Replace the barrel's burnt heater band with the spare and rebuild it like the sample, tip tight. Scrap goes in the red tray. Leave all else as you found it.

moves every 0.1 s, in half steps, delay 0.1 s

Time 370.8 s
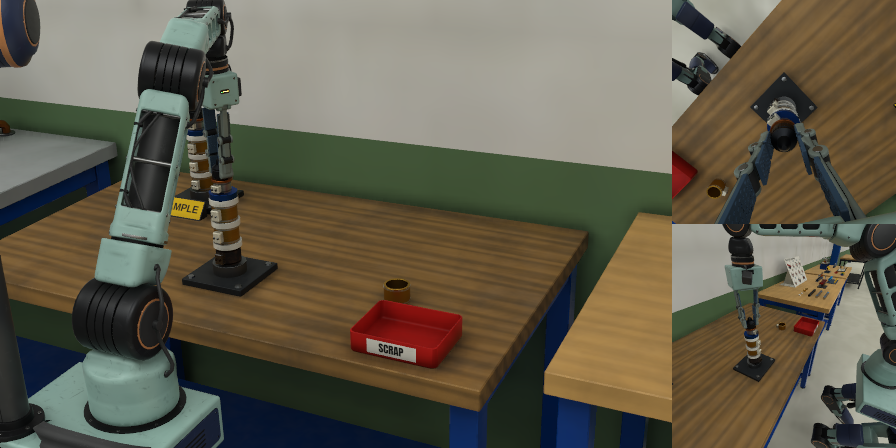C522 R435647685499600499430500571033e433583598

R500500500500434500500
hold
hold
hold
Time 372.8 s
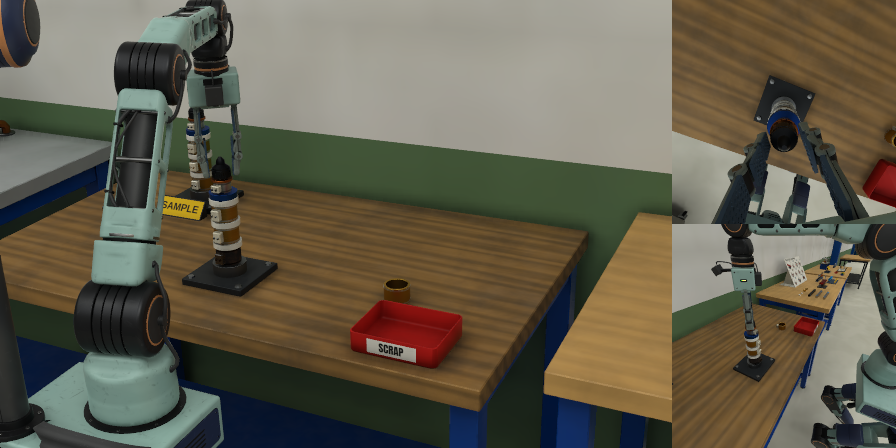C522 R434647685500600499600500495044e423581599

R500500500500612500500
R500502500500612500500
R500500500500612500500
R500500500500610500500
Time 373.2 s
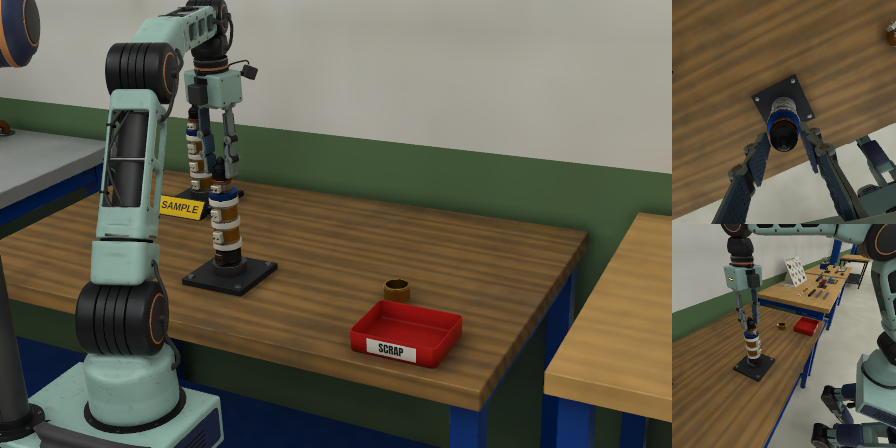C522 R434647685500600499562499422044e420582599

R500500500500610500500
R500500500500612500500
R500500500500610500500
R500500500500612500500
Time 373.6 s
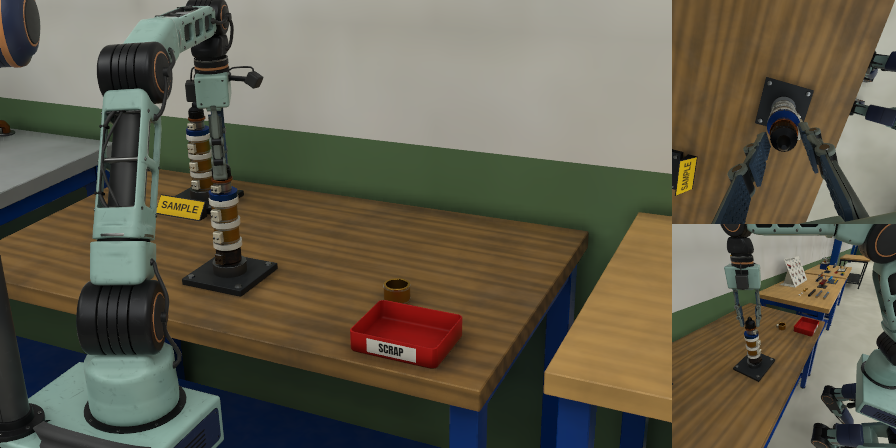C522 R434647685499600499484499401044e417582600

R500500500500610500500
R500500500500610500500
R500500500500612498500
R500502500500604498500
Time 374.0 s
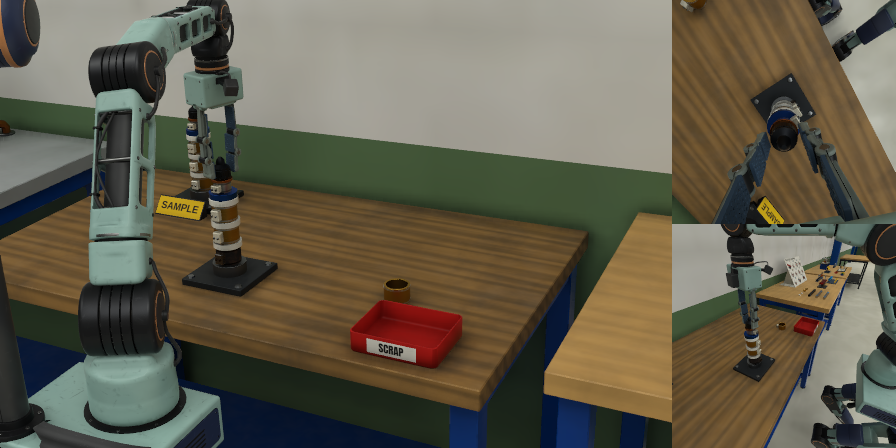C522 R435647685500600499416499446044e414582601

R500500500500564500500
R502500500500524500485
R500500500500496500500
R500500500500480500500
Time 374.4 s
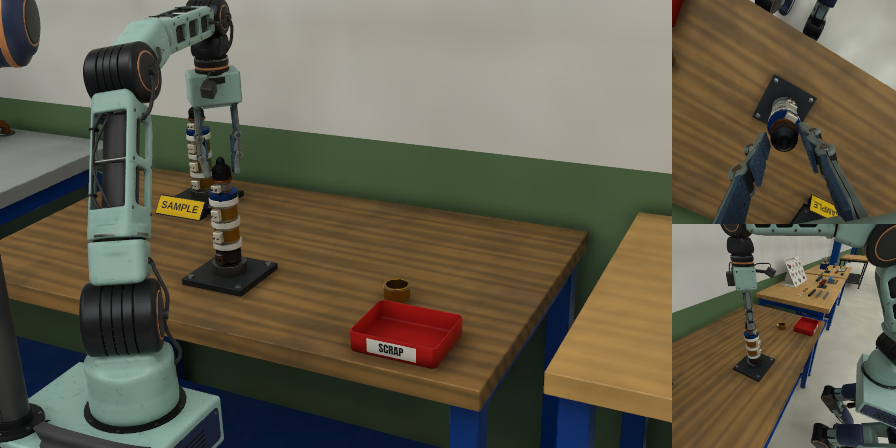C522 R434647685499600499405499470037e413582601

R500500500500444500500
R500500500500408500500
R500500500500390500500
R500500500500388500493
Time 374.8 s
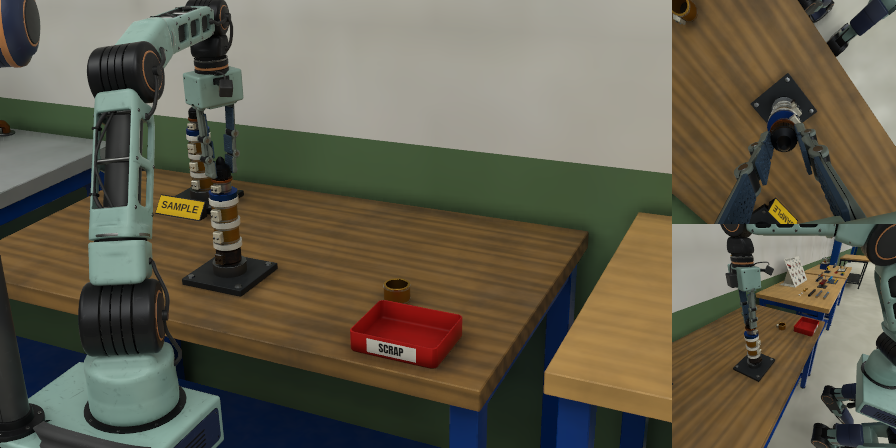C522 R435647685500600499437499422033e415582600

R500500500500388502504
R500500500500388502500
R500500500500388500500
R500500500500388500500
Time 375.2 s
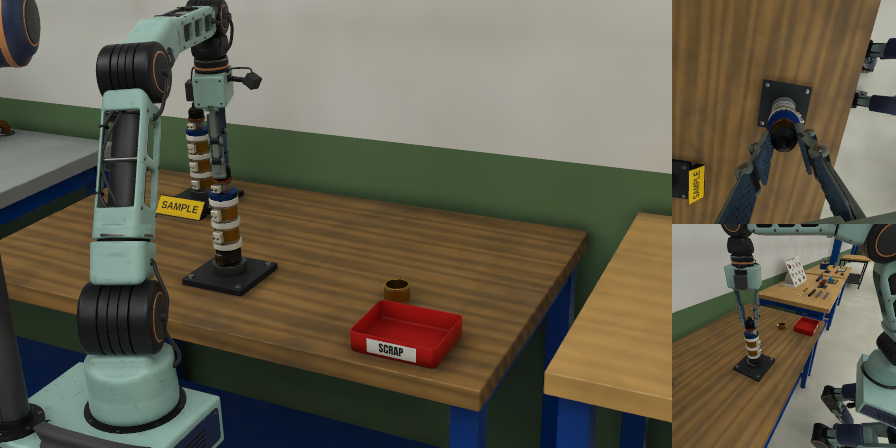C522 R435647685500600499516499401033e418582599

R500500500500390500500
R500500500500388500500
R500500500500388500500
R500500500500388500500
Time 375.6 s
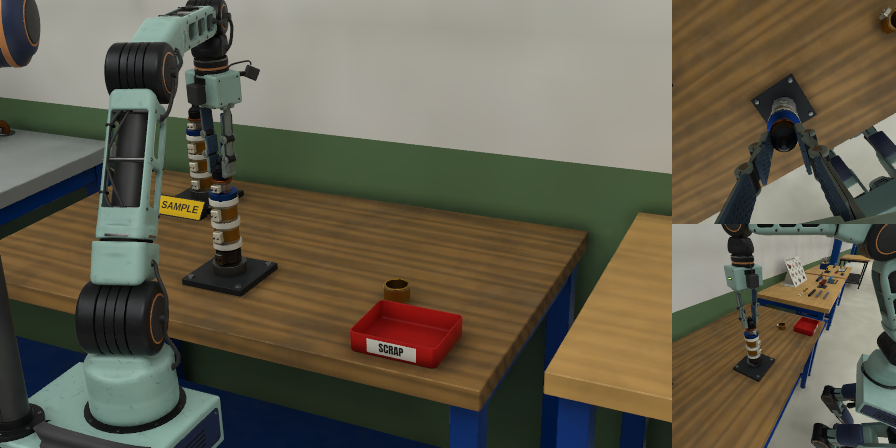C522 R435647685500600499583500445033e421581599

R500500500498386500500
R500500500498388500500
R500500500500390500500
R500500500500390500500
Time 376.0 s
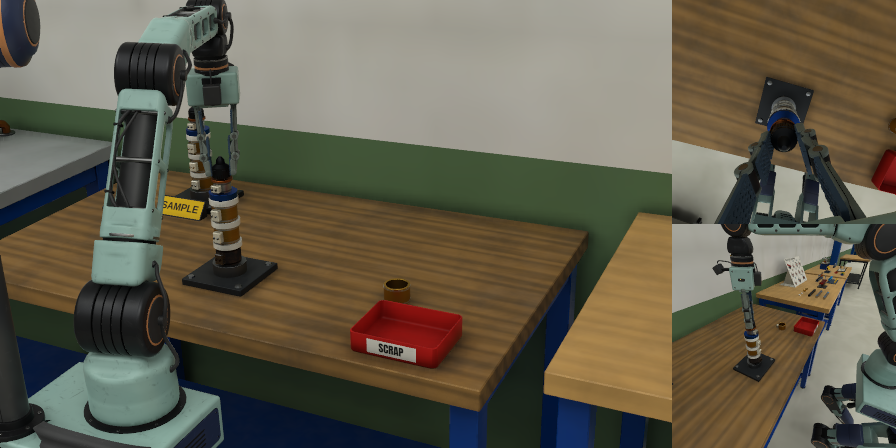C522 R435647685500600499597501525033e425582599

R500500500500388500500
R500500500500390500500
R500500500500388500500
R500500500500388500500
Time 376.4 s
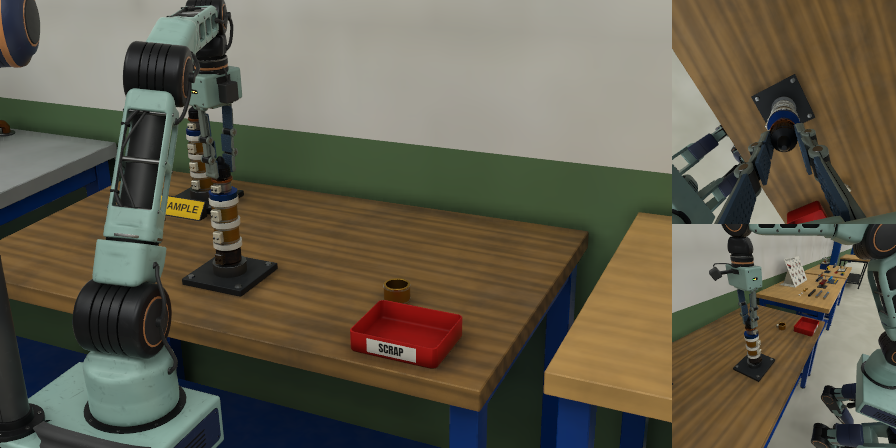C522 R435647685500600499546501589033e428582598

R500500500500388500500
R500500500500388500500
R500500500500388500500
R500500500500388500500
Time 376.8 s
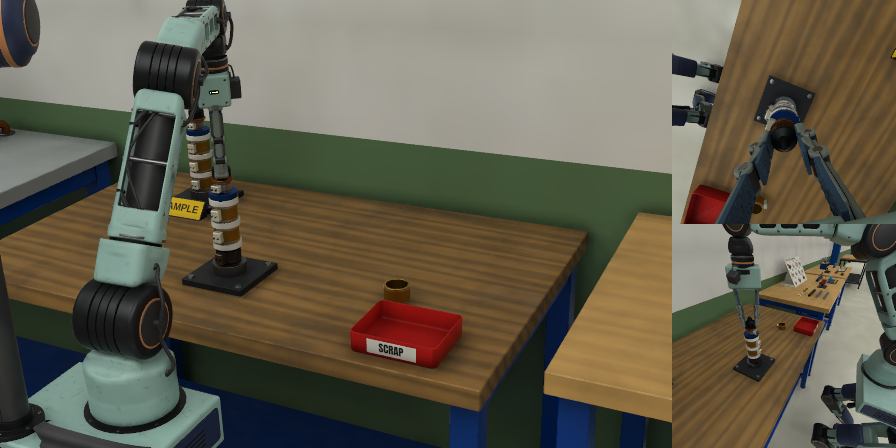C522 R435647685500600499465500593033e431582598

R500500500500388500500
R500500500500396500500
R500500500500434500500
hold
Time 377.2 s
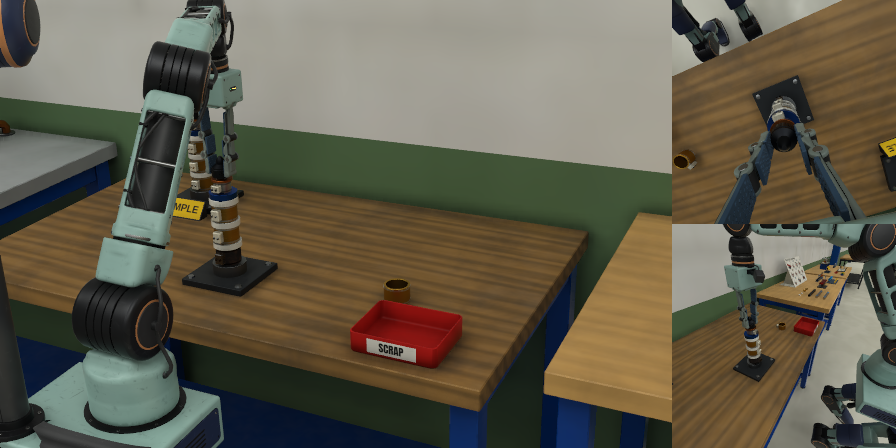C522 R435647685499600499413500549033e434583598

R500500500500496500500
hold
hold
R500500500500506500511
R500500500500520500500
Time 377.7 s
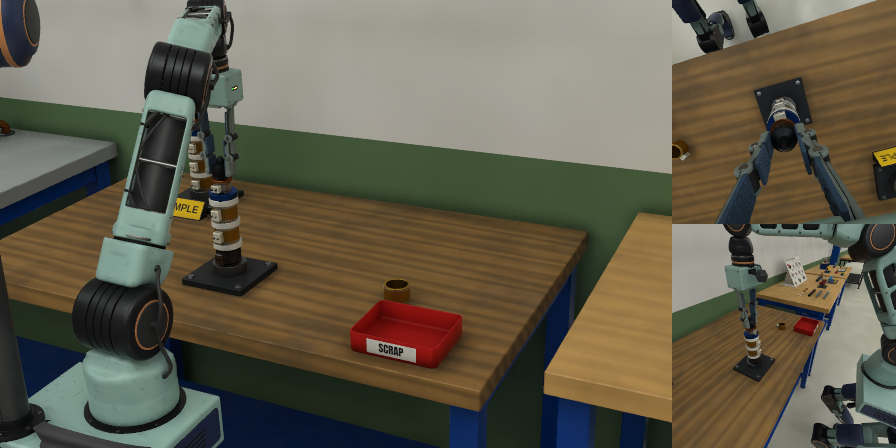C522 R435647685499600499412500548033e434583598

R500500500500556500500
R500500500500590500500
R498500500500608500500
R500500500500612500500
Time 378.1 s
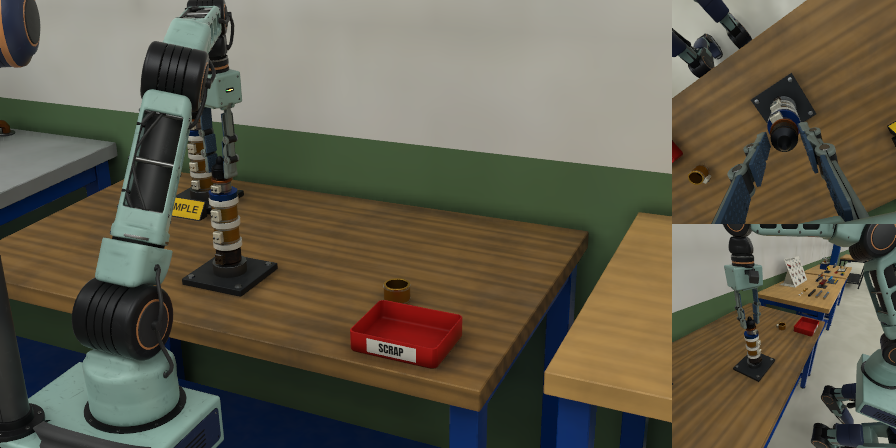C522 R435647685499600500446500584044e431582598

R500500500500610500500
R500500500500610500500
R500500500500612500500
R500500500500612500500
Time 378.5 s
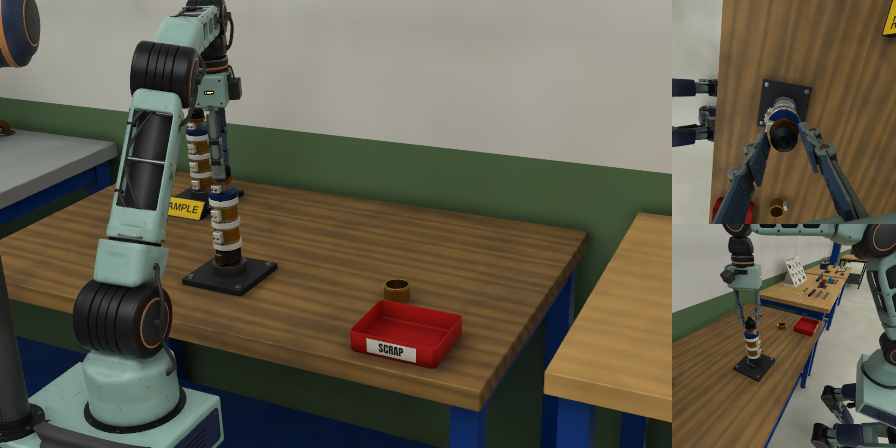C522 R435647685500600500525501597044e428582598

R500500500500612500500
R500500500500612500500
R500500500500610500500
R500498500500610500500
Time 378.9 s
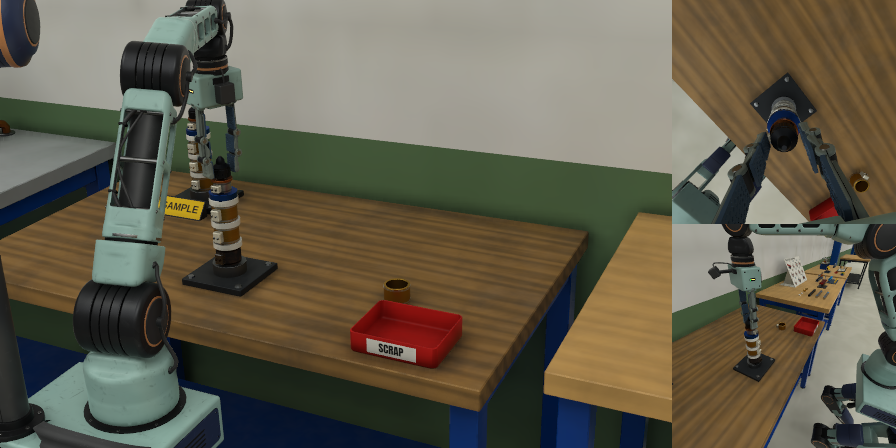C522 R435647685500600499589500545044e425582598

R500498500500610500500
R500500500500612500500
R500502500500610500500
R500500500500612500500
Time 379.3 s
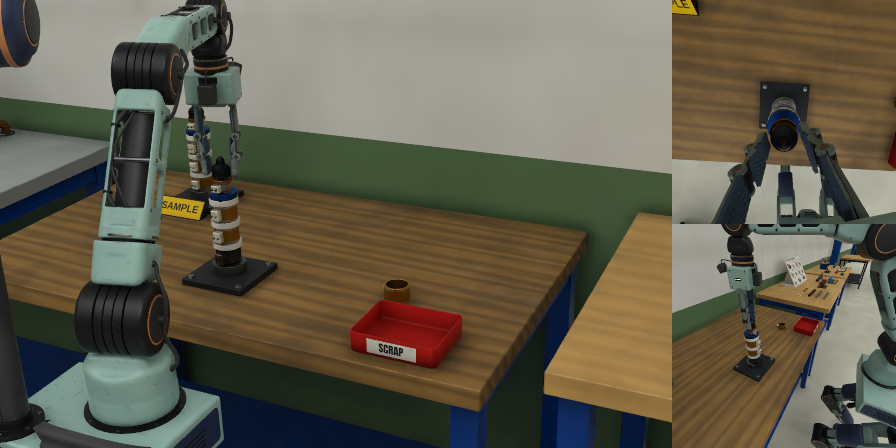C522 R435647685500600499593500464044e422582599

R500500500500612500500
R500500500500612500500
R500500500500610500500
R500500500502610500500
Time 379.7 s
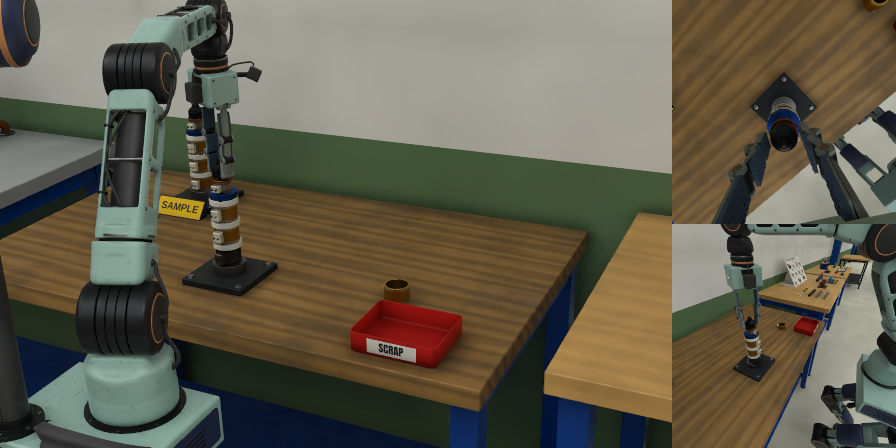C522 R435647685500600499536499407044e419582600

R500500500502612500500
R500500500500614500500
R500500500500612500500
R500500500500610500500
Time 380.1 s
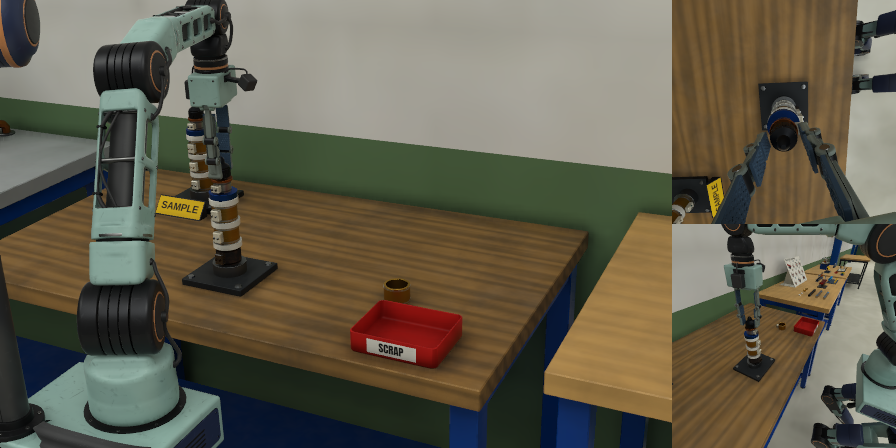C522 R435647685500600499455499411044e416582600

R500500498500612500500e480508505
R500500500500604500500
R500500500500564500500
R502500500500522500484
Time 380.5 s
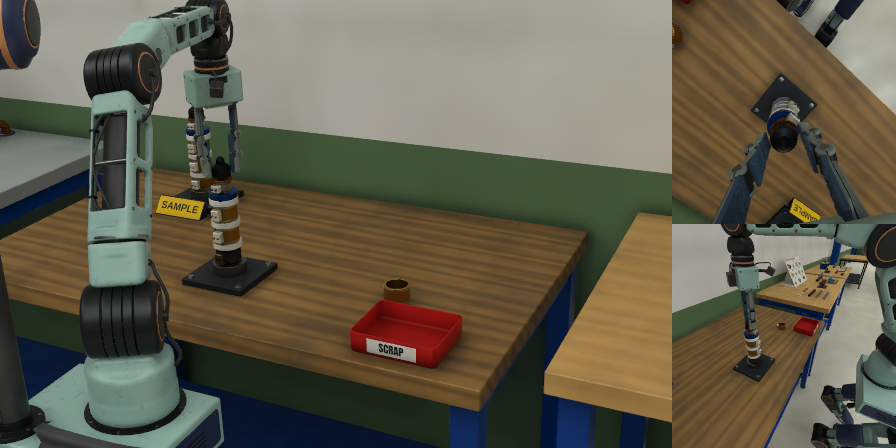C522 R434647685500600499405499467044e412583601

R500502500500498500500
R500502500500482500500
R500500500500444500500
R500500500500408500500
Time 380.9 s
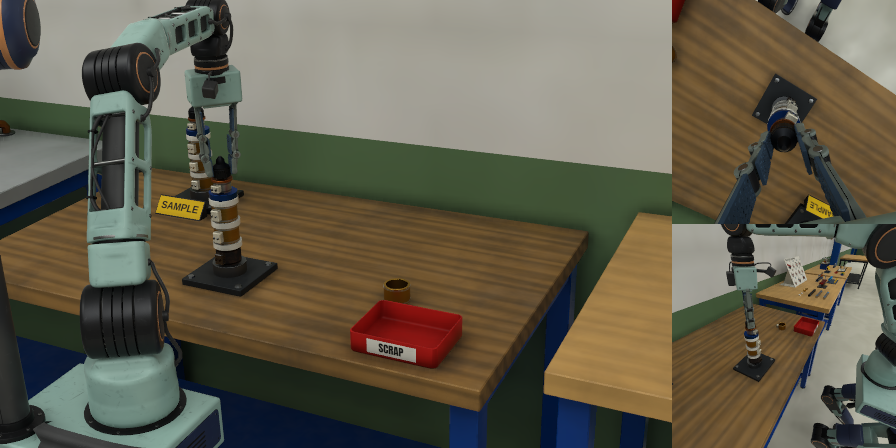C522 R435647685499600499408499461033e413583601

R500500500500390500493
R500500500500388500504
R498500500500388500500
R498500500500388500500
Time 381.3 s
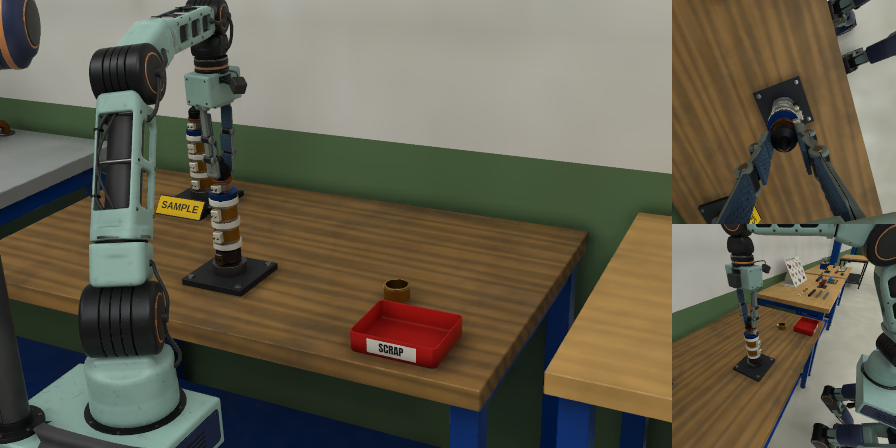C522 R435647685500600499464499407033e416582600

R498500500500390500500
R500500500500388500500
R500500500498388500500
R498500500498388500500
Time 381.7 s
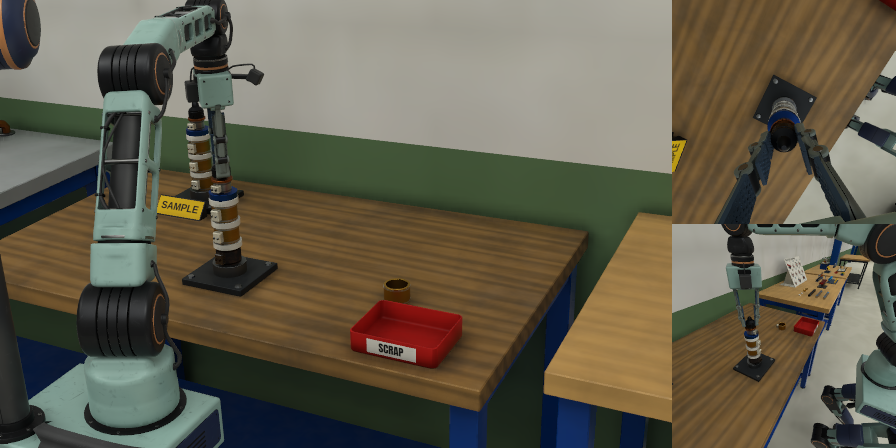C522 R435647685500600500546500411033e419582599

R498500500500390500500
R500500500500388500500
R500500500498388500500
R500500500498388500500
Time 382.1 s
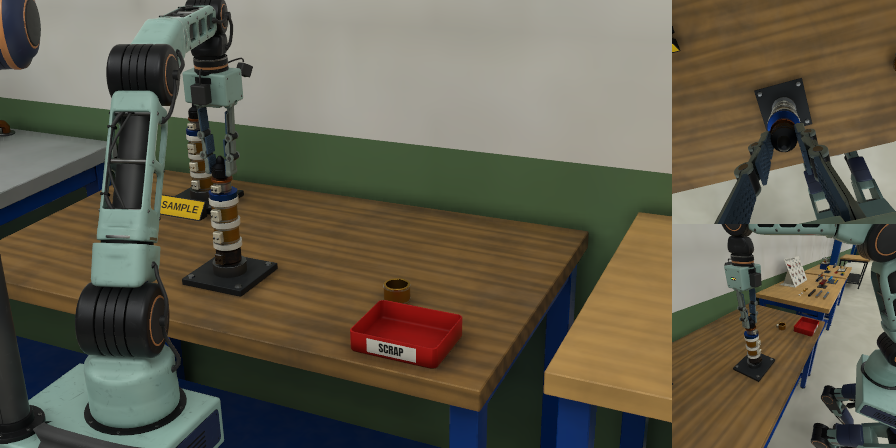C522 R435647685500600499597500474033e422582599

R500500498500388500500
R500500498500388500500
R500500500500390500500
R500500500500390500500
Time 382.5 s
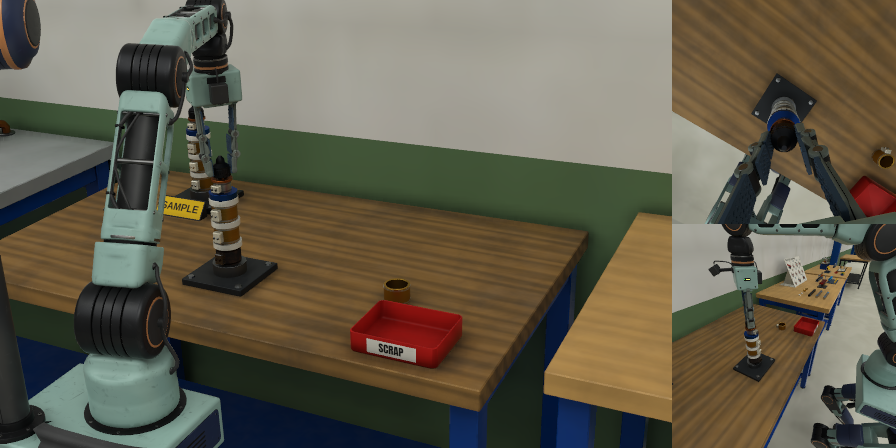C522 R435647685500600499584501555033e426582598

R500500500500390500500
R500500500500390500500
R500500500500388500500
R500500500500386500500
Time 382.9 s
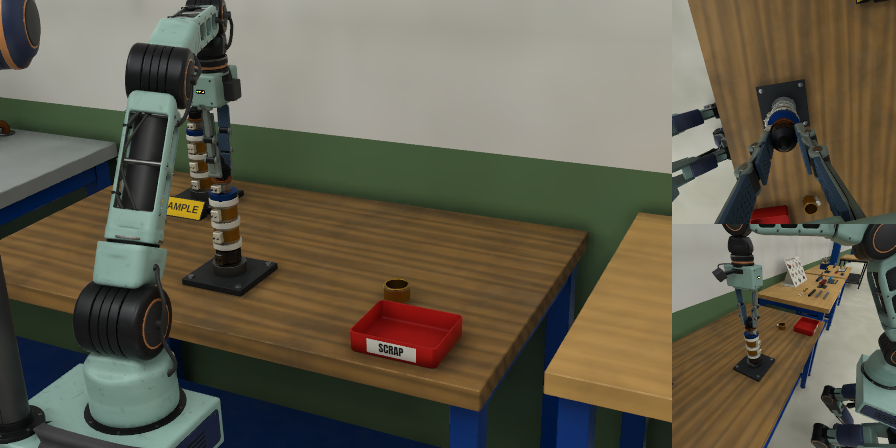C522 R435647685500600499516501599033e429583598

R500500500498390500500
R500500500498390500500
R500500500500388500500
R500500500500396500500
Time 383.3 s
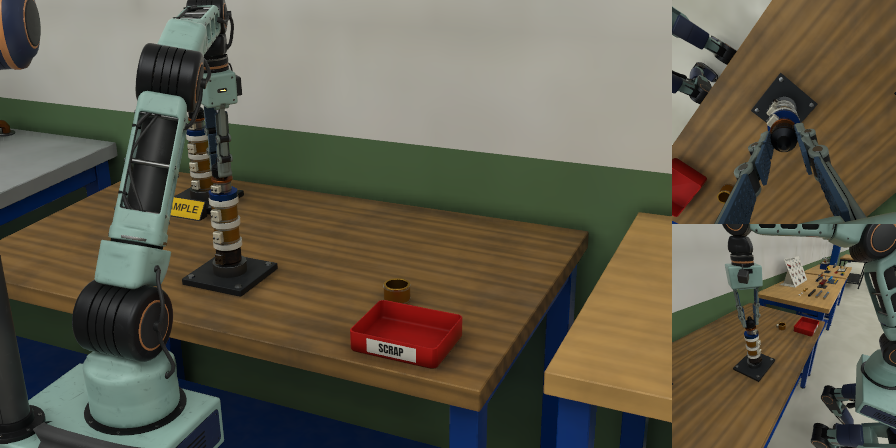C522 R435647685499600499437500578033e432584598

R500500500500436500500
R500500500500476500500
hold
hold
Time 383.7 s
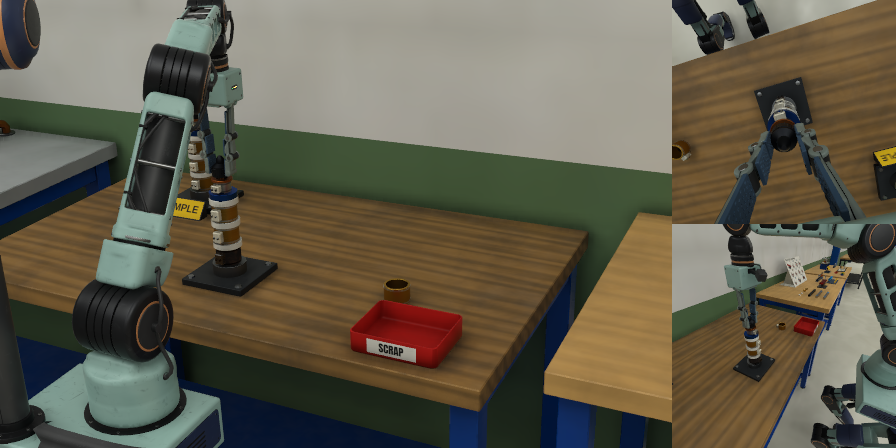C522 R435646685499600499412500547033e434584598

R500500500500508500511
R500500500500520500500
R500500500500554500500
R500500500500592500500
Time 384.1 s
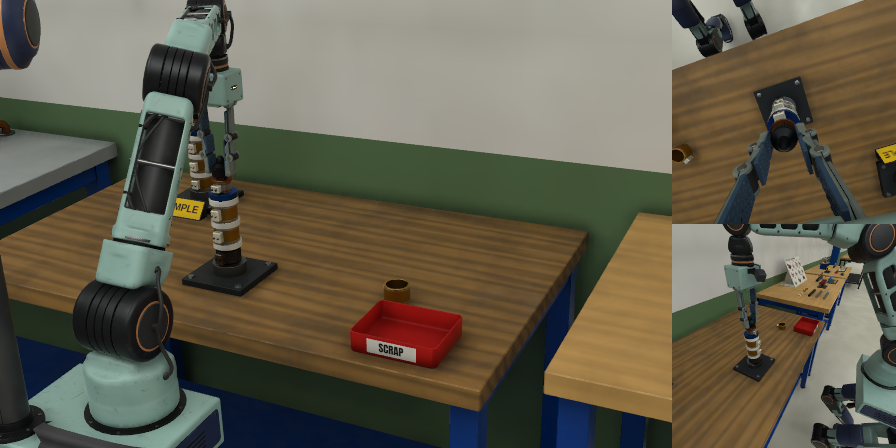C522 R435647685499600499418500558044e433584598

R498500500500608500500
R500500500500612500500
R500500500500612500500
R500500500500610500500
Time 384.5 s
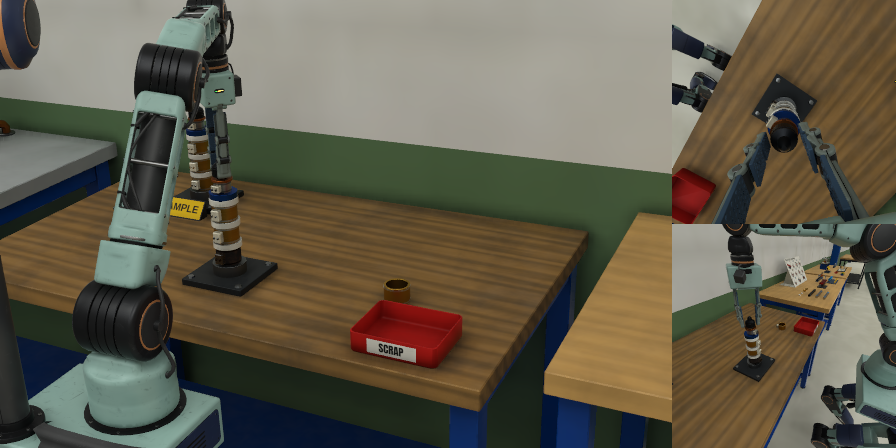C522 R435647685499600499485501599044e429583598

R500500500500612500500
R500500500500610500500
R500500500500610500500
R500500500500610500500
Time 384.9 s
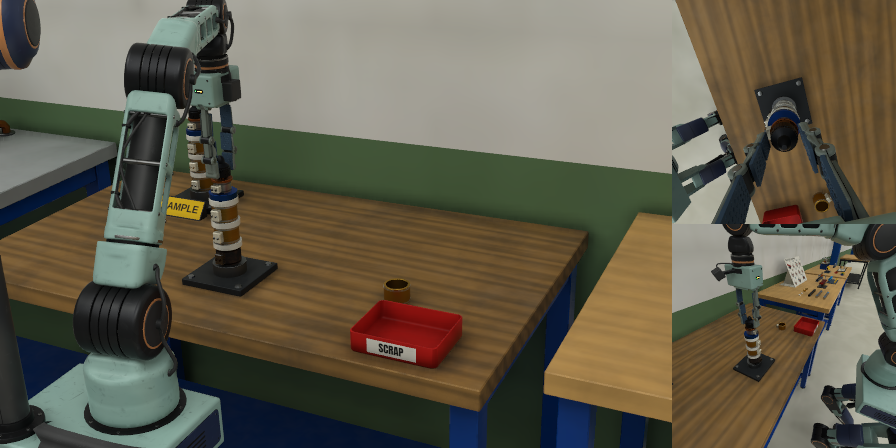C522 R434647685499600499563501578044e426582598

R500500500500612500500
R500500500500610500500
R500500500500612500500
R500500500500612500500
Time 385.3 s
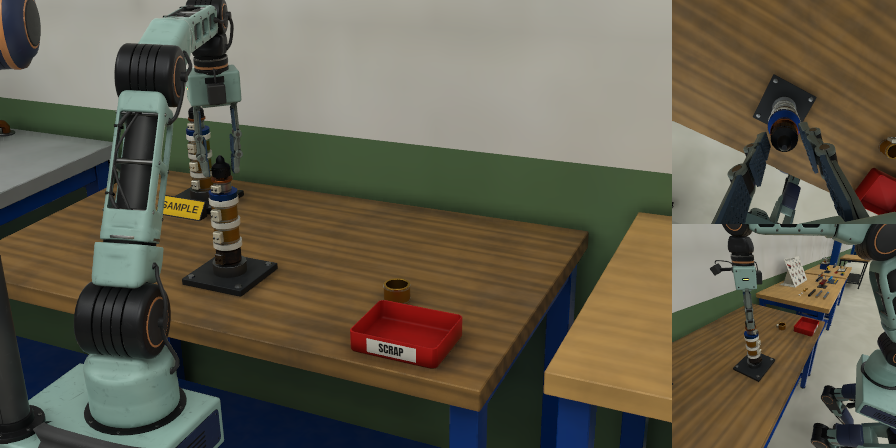C522 R434647685499600499600501505044e423582598

R500500500500610500500
R500500500500612500500
R500500500500612500500
R500500500500610500500
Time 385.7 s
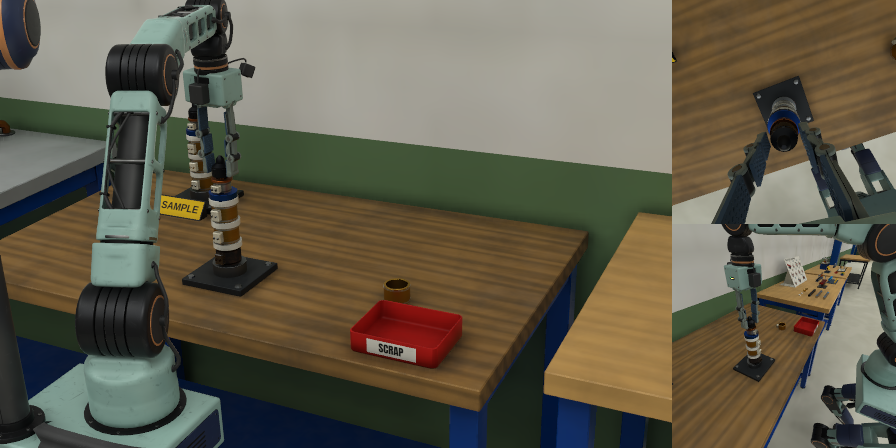C522 R435647685500600499570500429044e420582599

R500500500500610500500
R500500500500610500500
R500500500500612500500
R500500500500610500500
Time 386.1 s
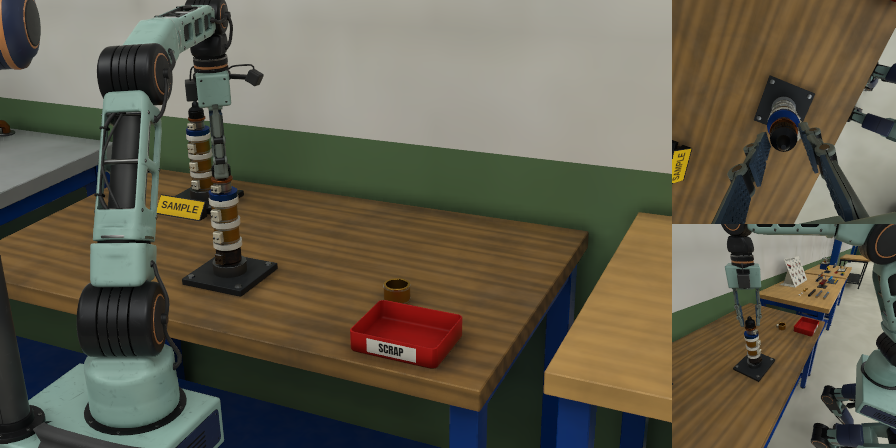C522 R434647685500600499495499400044e417582600

R500500500500612500500
R500500500500610500500
R500500500500612500500
R500500500500606500500
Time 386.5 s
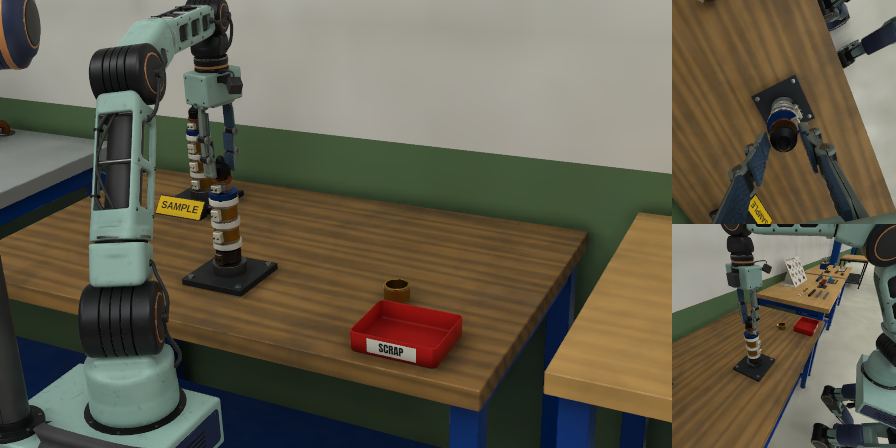C522 R434647685499600499423499437044e414583601

R500500500500564500500
R502500500500522500485
R500500500500498500500
R500500500500482500500
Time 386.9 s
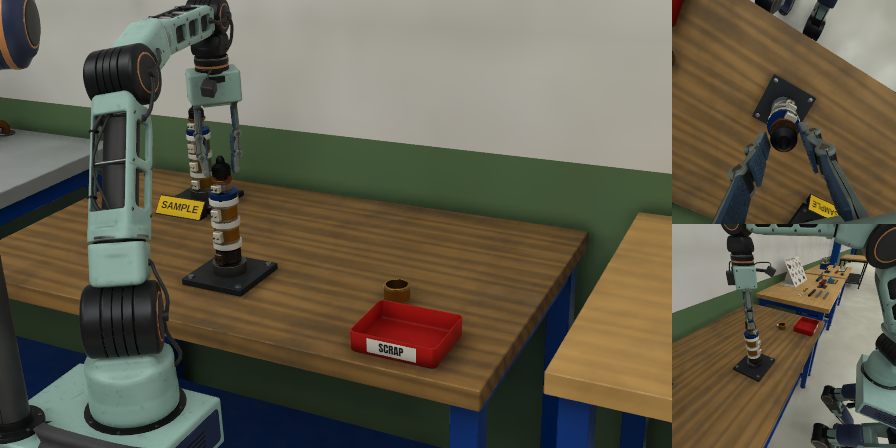C522 R435646685499600499404499471040e413583601

R500500500500446498500
R500500500500412500500
R500500500500396500500
R500500500500392500493
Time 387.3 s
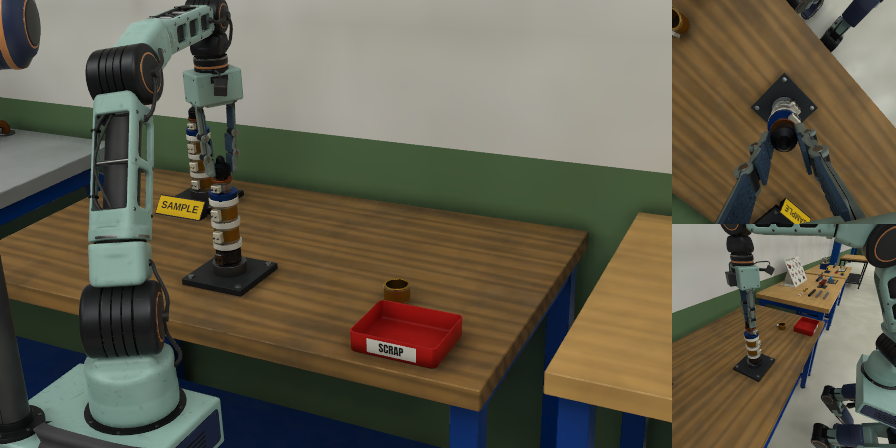C522 R435647685500600499428499431033e415583600

R500500500500392500504
R500500500500392500500
R500500500500394500500
R500500500500394500500
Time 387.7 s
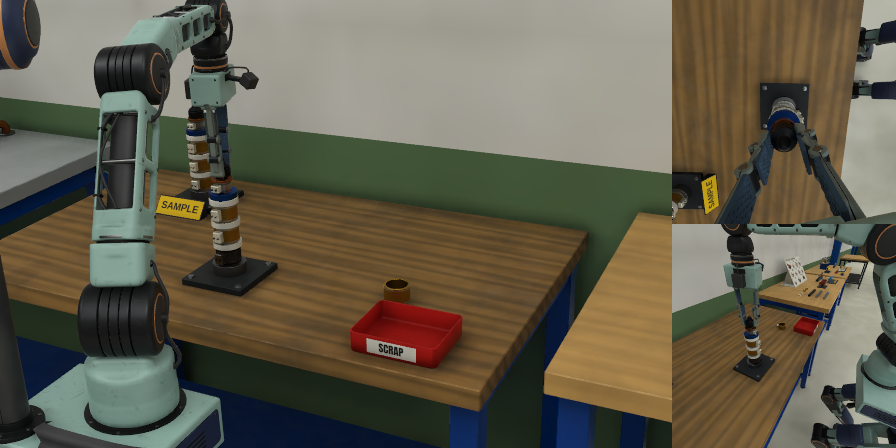C522 R435646685500600499500499400033e418582599

R498500500500394500500
R498500500500392500500
R500500500498394500500
R500498500498392500500
